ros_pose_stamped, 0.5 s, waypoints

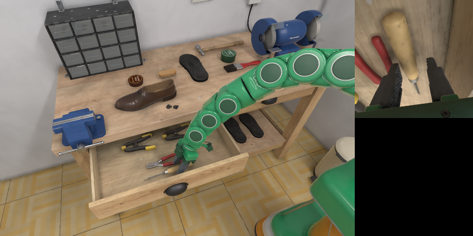R 412 632 761, -4 40 -92, -100 -3 3, 39. Camera -43 767 1557, 66 -20 -72, -32 -95 -3
pose: {position: {x: 0.4121, y: 0.6321, z: 0.7613}, orientation: {x: -0.700, y: 0.685, z: 0.155, w: 0.132}}
gripper: {position: 0.0387}

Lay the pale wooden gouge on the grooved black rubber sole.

pose: {position: {x: 0.4134, y: 0.6406, z: 0.7420}, orientation: {x: -0.697, y: 0.687, z: 0.153, w: 0.138}}
